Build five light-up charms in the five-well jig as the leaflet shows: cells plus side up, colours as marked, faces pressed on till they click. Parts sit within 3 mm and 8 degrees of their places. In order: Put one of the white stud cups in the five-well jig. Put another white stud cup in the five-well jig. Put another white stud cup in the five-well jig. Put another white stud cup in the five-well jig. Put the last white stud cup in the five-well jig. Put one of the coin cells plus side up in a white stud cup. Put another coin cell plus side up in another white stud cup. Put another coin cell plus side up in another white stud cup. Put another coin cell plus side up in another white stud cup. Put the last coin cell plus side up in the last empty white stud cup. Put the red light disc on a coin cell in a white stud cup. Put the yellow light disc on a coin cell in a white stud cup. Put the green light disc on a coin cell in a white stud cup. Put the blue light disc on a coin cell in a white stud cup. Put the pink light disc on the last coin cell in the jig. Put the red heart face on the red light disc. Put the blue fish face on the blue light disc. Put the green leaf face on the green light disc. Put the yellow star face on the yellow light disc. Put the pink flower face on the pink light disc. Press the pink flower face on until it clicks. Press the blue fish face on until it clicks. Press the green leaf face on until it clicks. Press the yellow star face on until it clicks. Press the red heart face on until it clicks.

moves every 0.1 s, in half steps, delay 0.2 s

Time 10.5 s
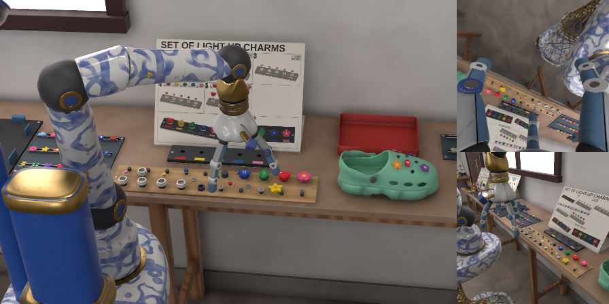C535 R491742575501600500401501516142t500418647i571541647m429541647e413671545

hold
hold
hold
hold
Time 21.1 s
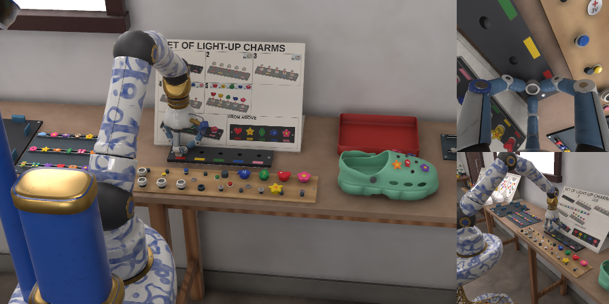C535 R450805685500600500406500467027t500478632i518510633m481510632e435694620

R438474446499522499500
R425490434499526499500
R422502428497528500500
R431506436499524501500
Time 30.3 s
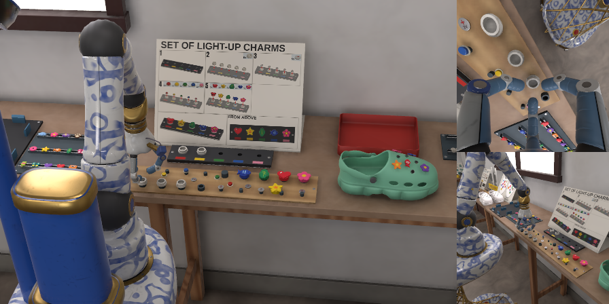C535 R424801650500600500406500467031t500477632i521511633m480512632e423677598

R500514500
R500508500
hold
hold
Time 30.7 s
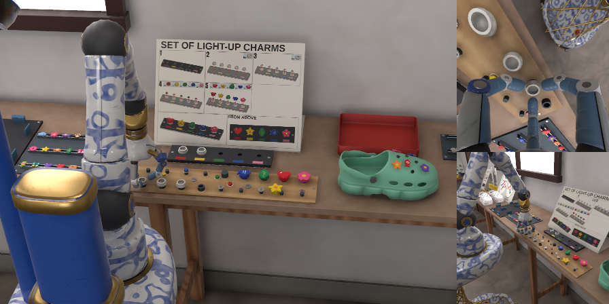C535 R424806650500600500406500467031t500477632i521511633m480512632e423679601

hold
Rt500505500i495498500m504498500
hold
Rt500505500m504498500
Rt500503500i496497500m504497500
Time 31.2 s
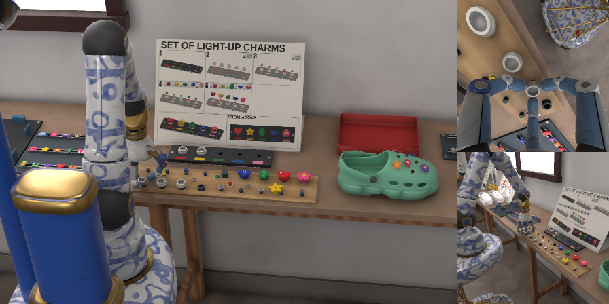C535 R424807650500600500406500467027t500479632i519511633m481511632e423679601

Rt500498500i498499500m504497500
Rt500499499i499499499m501499499
Rt500501499i497498498m502499498
Rm502499498
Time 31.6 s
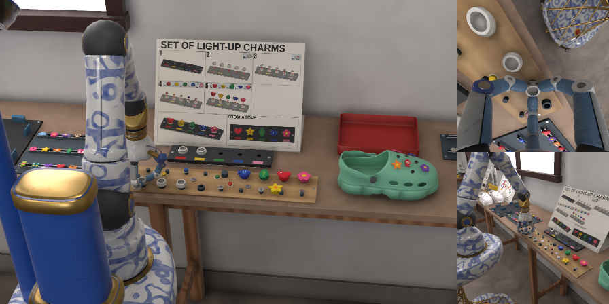C535 R424806650500600500406500467021t500481633i516509633m484509633e423679601

R500496500
R500488500
R501476501
R506460503
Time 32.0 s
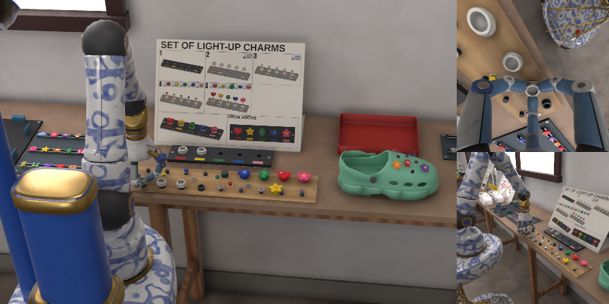C535 R424806650500600500406500467021t500481633i516509633m484509632e423679601

R522456512
R544458527
R564472540
R577488546
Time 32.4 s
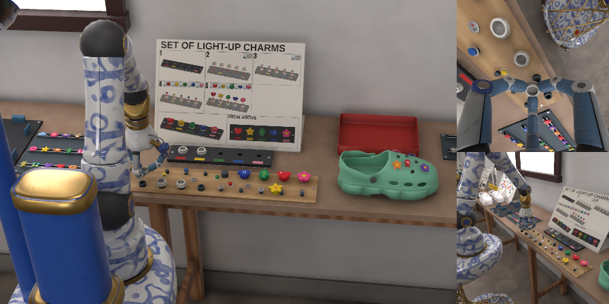C535 R427798652500600500406500467021t500481633i516509633m484509632e423676596

R583500552e527522539
R584504553e529526543
R586506552503500500500e534528543
R584506550
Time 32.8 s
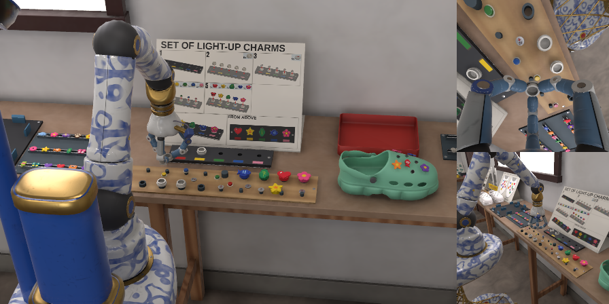C535 R444795662500600499406500467021t500481633i516509633m484509632e429679601

R584506550
R584506550
R577504546
R562502539
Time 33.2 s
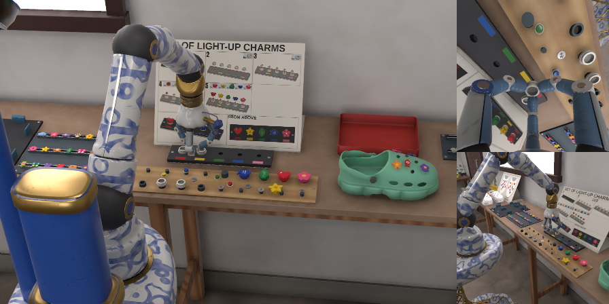C535 R462797673500600500406499467021t500481633i516509633m484509632e437686610

R548502531
R535502521
R520500511
hold
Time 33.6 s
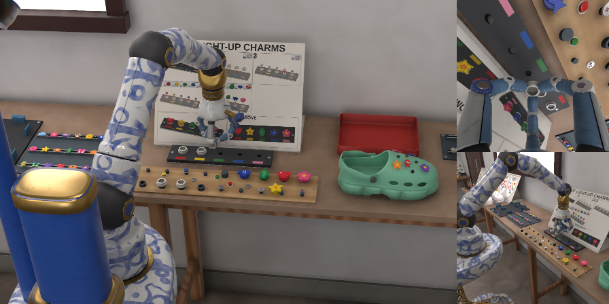C535 R474797681500600500406500467021t500481633i516509633m484509632e444694616

R501500501
hold
R500500500
R500506497
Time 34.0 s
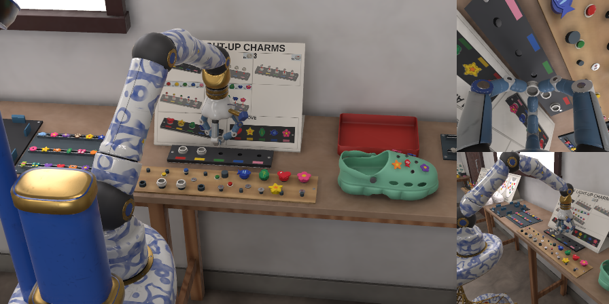C535 R476797682500600500406500467021t500481633i516509633m484509632e445695617

R501520496
R503530494
R500532494
R500528497
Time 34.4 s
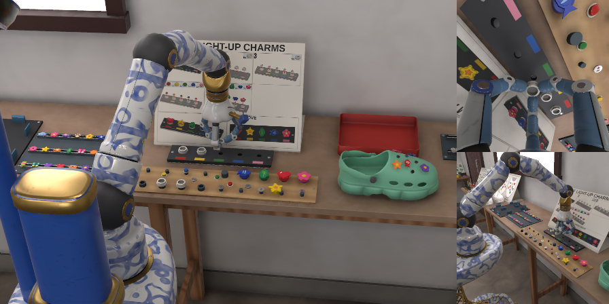C535 R476800681500600500406500467021t500481633i516509633m484509632e446696618

R500524497t500502498i497500498m501499499
R500516500
R500510500
hold
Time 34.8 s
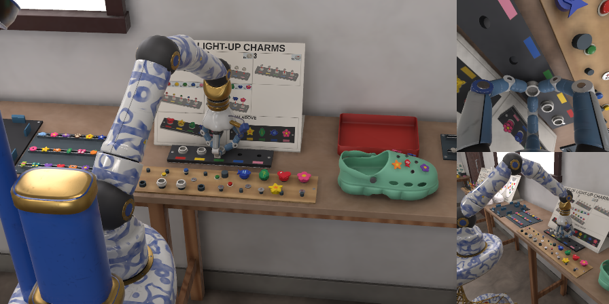C535 R477806681500600500406500467021t500481632i516509632m484509632e447698619

hold
hold
R500500500500498500500t500501500i499499500m501500500
Rt500500501i500499500m501500500
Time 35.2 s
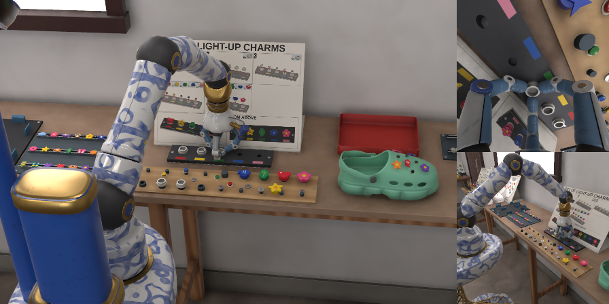C535 R477807681500600500406500467021t500481632i515510632m484509632e447698620

Rt500499500i501501500m499501500
R500498500t500498500i502501500m498501500
R500490500t500497500i502502500m497501500
R499482499t500497500i503502500m497502500
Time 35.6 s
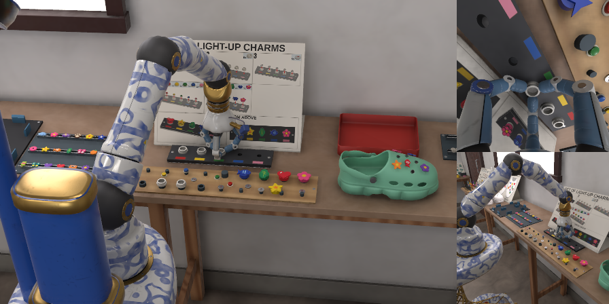C535 R477807681500600500406500466022t500480632i516510632m483509632e447698620

R496468496i503501500
R488456492t500499500
R469456474
R449464455
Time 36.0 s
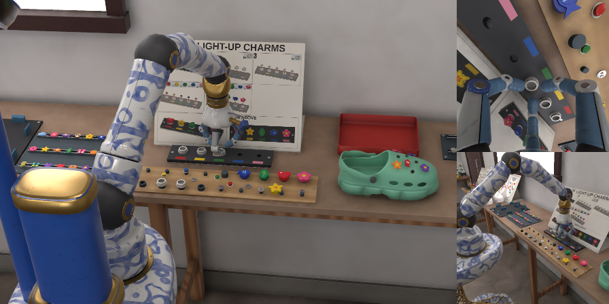C535 R476802680500600500406500466029t500477632i519512632m480511632e446696618

R433478443
R427494438
R424504435
R425506434
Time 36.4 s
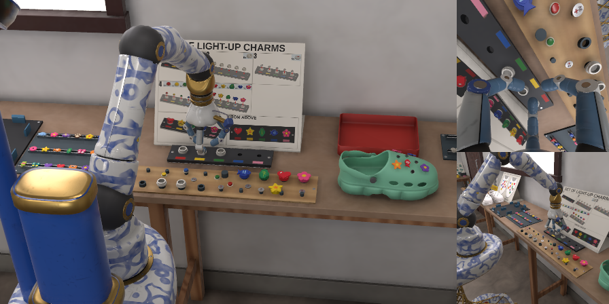C535 R465796671500600501406501466030t500477632i520512632m480511632e440687610

R425506434
R428504436
R437504444
R449502455
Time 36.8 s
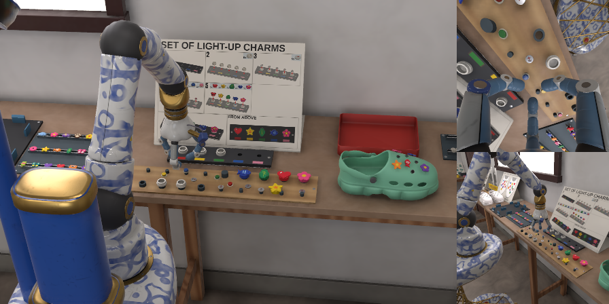C535 R449797657500600501406501466030t500477632i520512632m480511632e433679600

R463502469497500500500
R475500480
R488500489
hold
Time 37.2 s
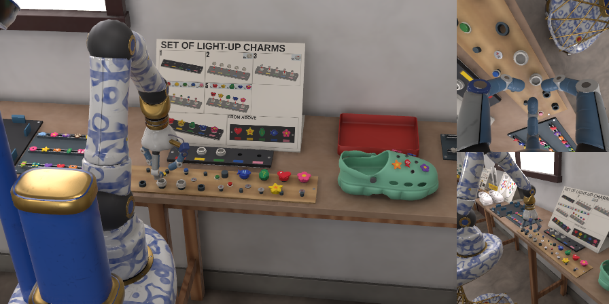C535 R439798648500600501406501466030t500477632i520512632m480511632e428675594

hold
hold
R500512503
R499524504
R499530504e498512526
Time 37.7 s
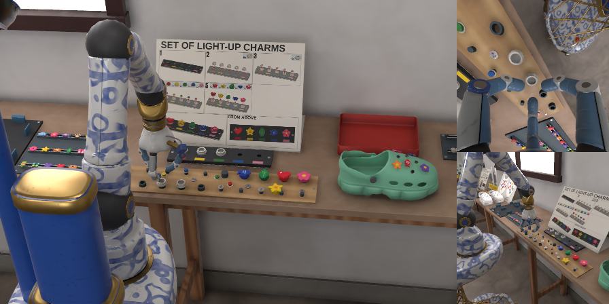C535 R438797647500600500406500466030t500477632i520512632m480511632e427675593

R500528503
R500524500
R500520500
R500514500
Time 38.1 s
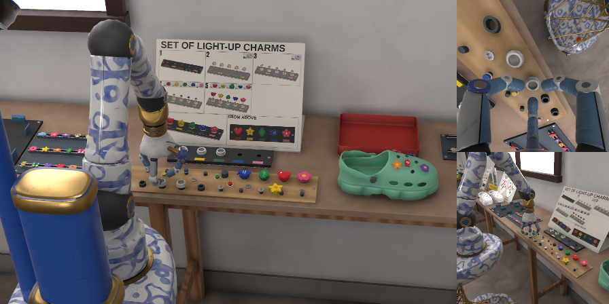C535 R437803648500600500406500466030t500477632i520512632m480511632e427677598

R500510500
hold
hold
hold
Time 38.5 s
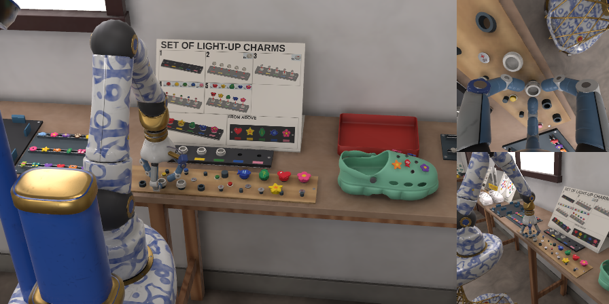C535 R438807648500600500406500466030t500477632i520512632m480511632e428679601

Rt500505500i496497500m504498500
hold
Rt500505500i496497500m504498500
Rt500503500i496498500m504498500
Rt500499500i499499499m501499499
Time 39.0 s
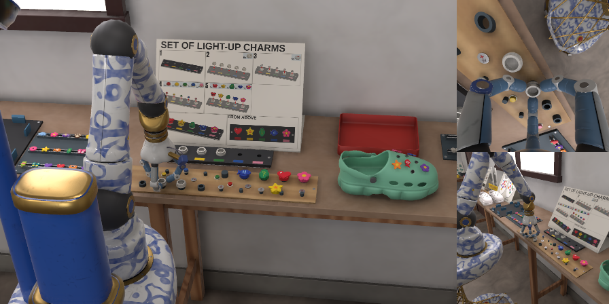C535 R438807648500600500406500466024t500481632i517510633m483510633e428679601

Rt500500499i497498498m503498498
R500496500
R500490500m502499499
R501476501i498499499
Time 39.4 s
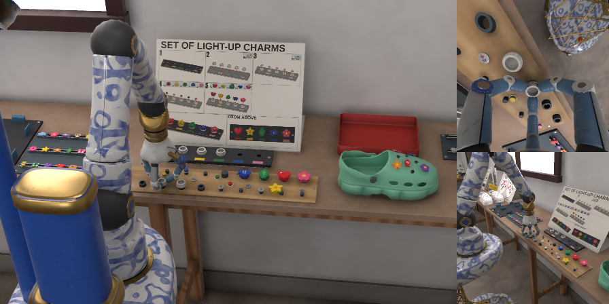C535 R437807648500600500406500466021t500481632i516509632m484509632e428679600

R506460503
R522454512
R545458528
R565472541499500501500
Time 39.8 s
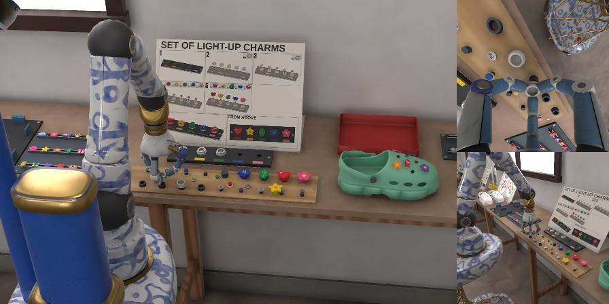C535 R438800649500600500406500466021t500481632i516509632m484509632e427677597

R577490546
R584500550
R586504552m501499499
R584506550
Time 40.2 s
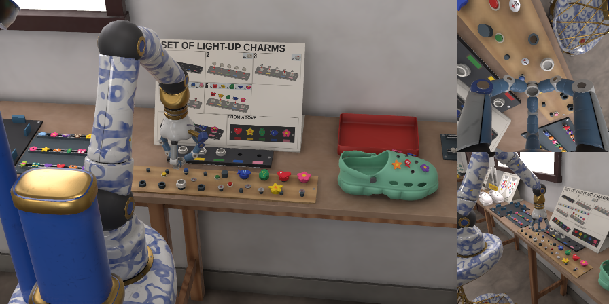C535 R453796657499600499406499466021t500481632i516509632m484509632e432678599

R584506550
R584506550503502500500i499499499
R584506550
R577506546
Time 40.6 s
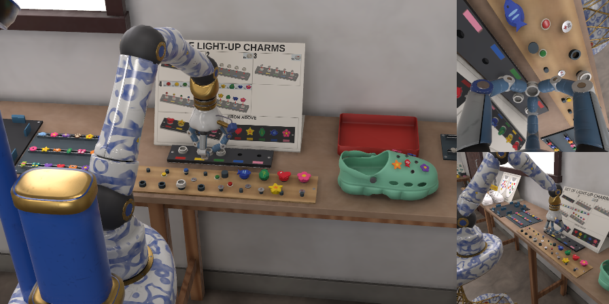C535 R471797668499600499406499466021t500480632i516509632m484509632e441686608

R562504539
R548502531t500502499
R533500520
R522500512
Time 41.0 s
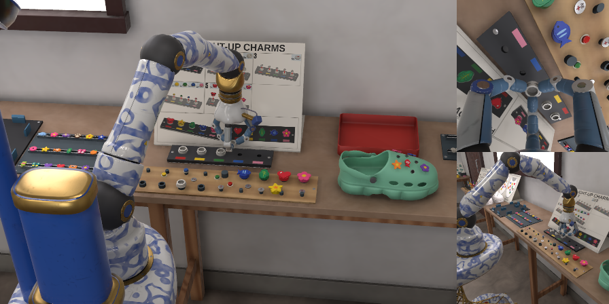C535 R486798677499600499406499467021t500480632i516509632m484509632e450695615

hold
hold
hold
hold
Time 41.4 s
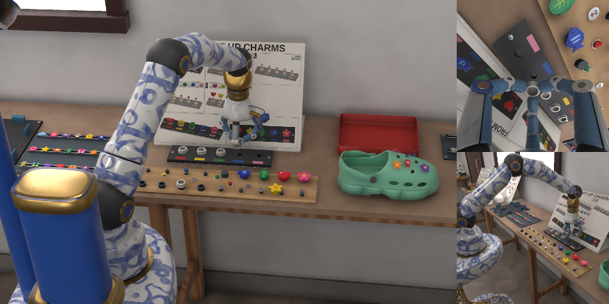C535 R490798679499600500406499467021t500481632i516509632m484509632e453699617

R500512497
R501526496e498508509
R501532496
R500532497
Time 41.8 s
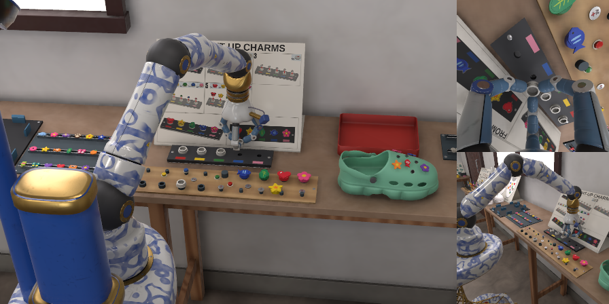C535 R490799679500600500406500467021t500481632i516509632m484509632e453699617

R500526497
R500520500
R500512500
R500506500
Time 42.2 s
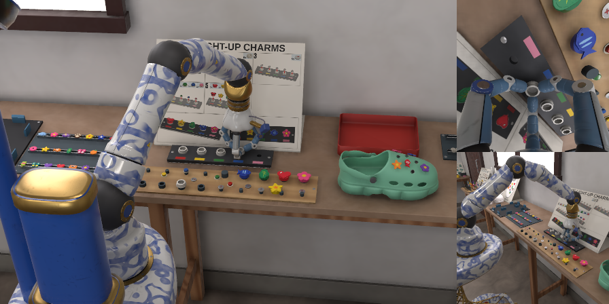C535 R490806678500600500406500467021t500481632i516509632m484509632e453701619

R500502500
hold
hold
Rt500501500i499499500m500499500
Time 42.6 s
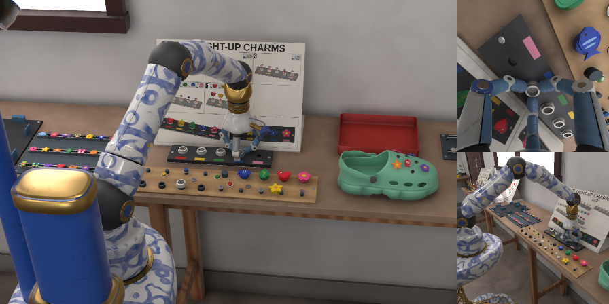C535 R490807678500600500406500467021t500481632i516509632m484509632e453702619

Rt500500501i500499500m500499500
Rt500499500i501500500m499501500
R500498500t500498500i502501500m498501500
R500492500t500497500i503502500m498502500
R499482499t500497500i503502500m497502500
R496468496i502502500
R490456491
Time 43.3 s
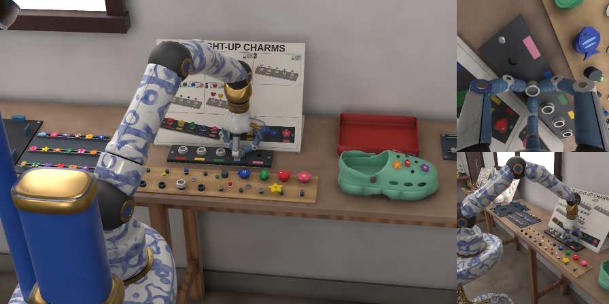C535 R490806679500600500406500467025t500479632i518510632m482510632e453702619

R469456474m499501500
R447464457
R433478443
R428494436
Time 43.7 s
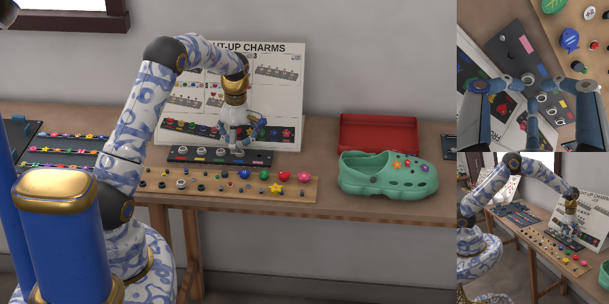C535 R487799676500600500406500467030t500477632i520511632m480511632e450696615

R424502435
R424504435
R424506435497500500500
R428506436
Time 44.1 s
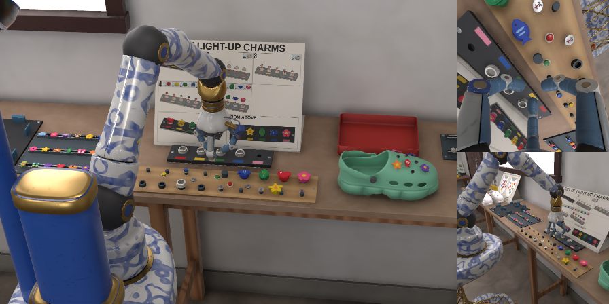C535 R472796663500600501406500467030t500477632i520511632m480511632e442684605

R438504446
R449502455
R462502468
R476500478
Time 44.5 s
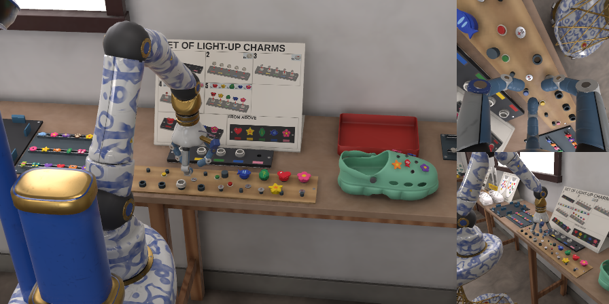C535 R457797650500600501406500467030t500477632i520511632m480512632e434678596

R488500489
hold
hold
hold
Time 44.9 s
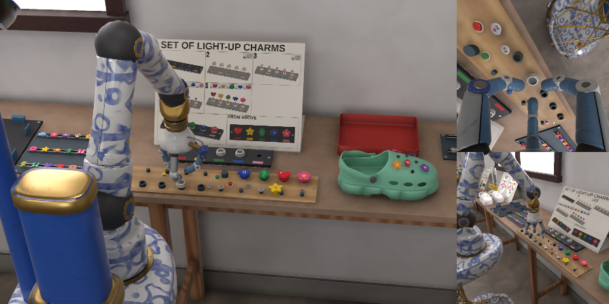C535 R451798645500600500406500467030t500477632i520511632m480512632e432676593

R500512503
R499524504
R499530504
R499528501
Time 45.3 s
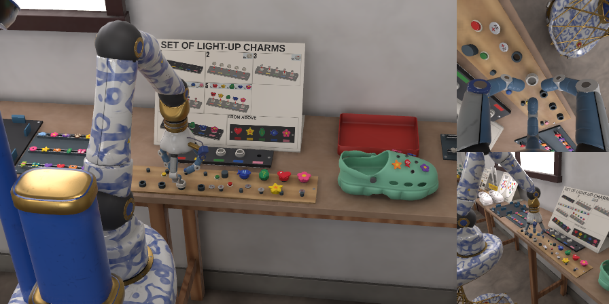C535 R451799645500600500406500467030t500477632i520511632m480512632e432676594

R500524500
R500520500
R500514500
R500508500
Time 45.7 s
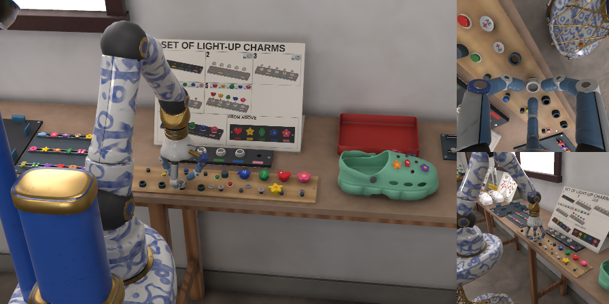C535 R451805646500600500406499467030t500477632i520511632m480512632e434678598

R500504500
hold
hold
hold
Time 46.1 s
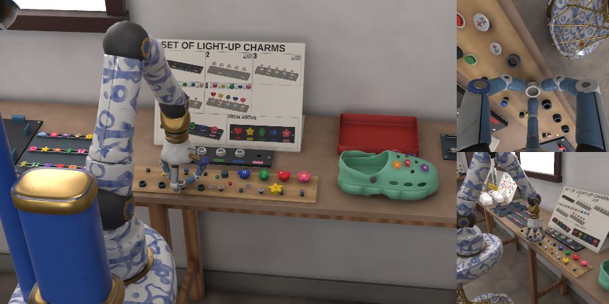C535 R451807646500600500406500467030t500477632i520511632m480512632e434679600

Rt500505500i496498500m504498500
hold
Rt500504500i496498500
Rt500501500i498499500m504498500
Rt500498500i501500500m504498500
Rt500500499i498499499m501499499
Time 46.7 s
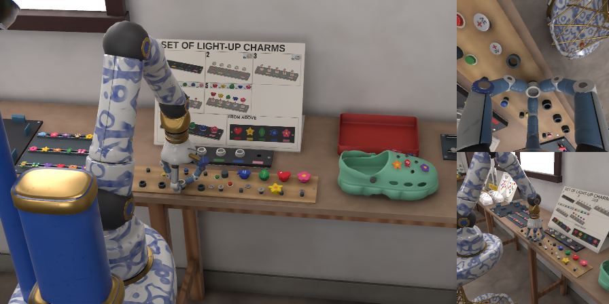C535 R451807646500600500406500467023t500481632i517510633m483510632e434679600

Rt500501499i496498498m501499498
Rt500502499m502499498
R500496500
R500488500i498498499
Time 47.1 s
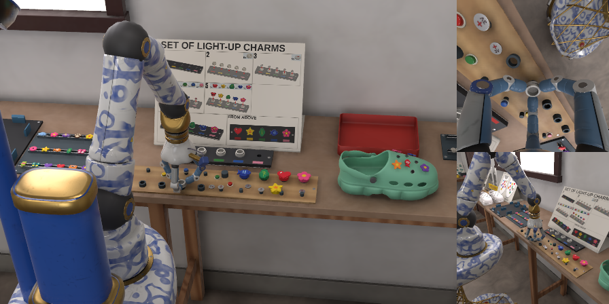C535 R451807646500600500406500467022t500480632i517510632m484509632e434679600

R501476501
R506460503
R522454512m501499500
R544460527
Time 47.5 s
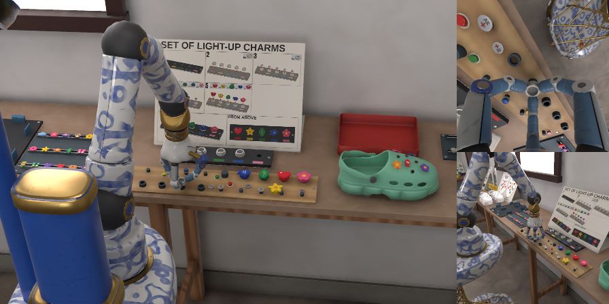C535 R451804646500600500406500467021t500480632i516509632m485509632e434678598

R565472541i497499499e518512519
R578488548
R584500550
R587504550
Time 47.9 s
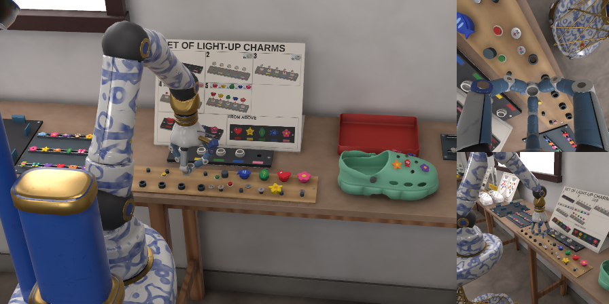C535 R459796651500600500406500467021t500481632i516509632m485509632e435678597

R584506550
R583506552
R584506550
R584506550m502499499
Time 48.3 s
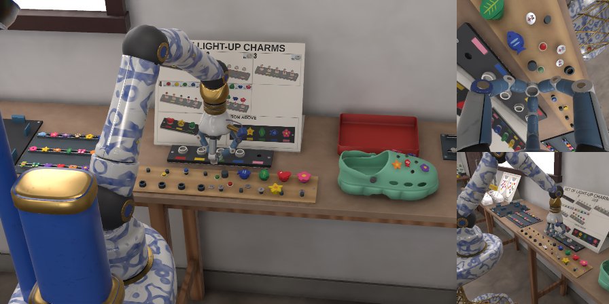C535 R477796662499600499406499467021t500480632i516509632m484509632e444686606

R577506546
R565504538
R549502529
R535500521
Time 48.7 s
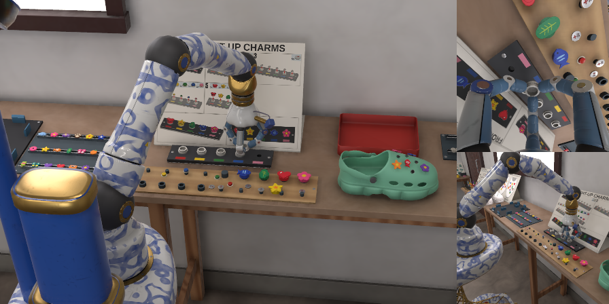C535 R495797672499600499406499467021t500480632i516509632m484509632e454697614

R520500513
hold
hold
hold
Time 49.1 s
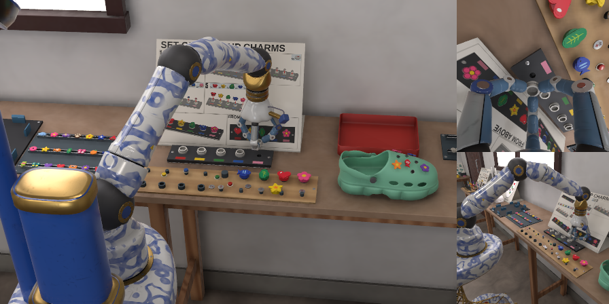C535 R503798677500600499406499467021t500480632i516509632m484509632e459703617

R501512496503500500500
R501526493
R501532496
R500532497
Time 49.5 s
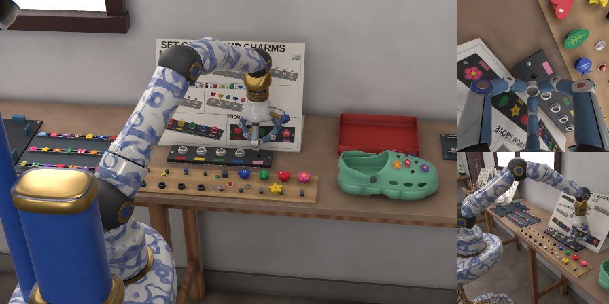C535 R503799677500600500406500467021t500480632i516509632m484509632e459703617

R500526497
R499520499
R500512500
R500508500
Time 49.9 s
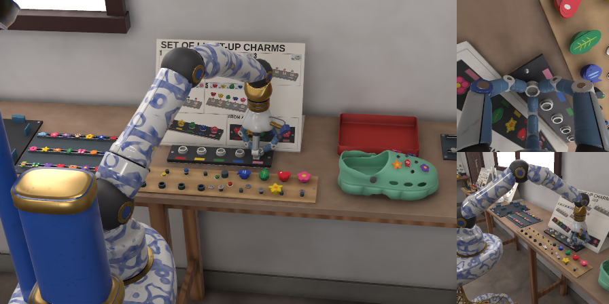C535 R503805676500600500406500467021t500480632i516509632m484509632e460705618

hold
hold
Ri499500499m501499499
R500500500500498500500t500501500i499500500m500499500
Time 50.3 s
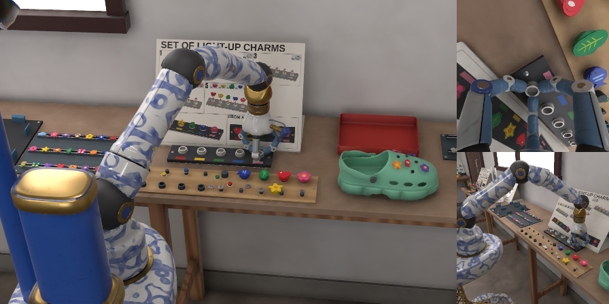C535 R503807676500600500406500467021t500480632i516509632m484509632e460706618

Rt500499500i501500500m499500500
R500500500500500500500t500498500i501501500m499501500
R500492500t500497500i502501500m498502500
R499482499t500497500i503502500m497502500
R494470497500502500500i503502500m497502500
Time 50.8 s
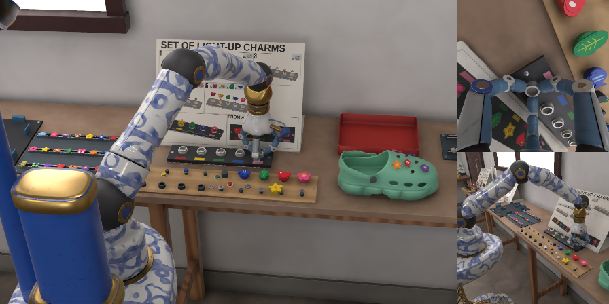C535 R503807676500600500406500466022t500480632i516509632m484509632e460706618

R488460495500506500500e480476492
R475462488500516500500
R462472482499524501500
R457484476499530501500
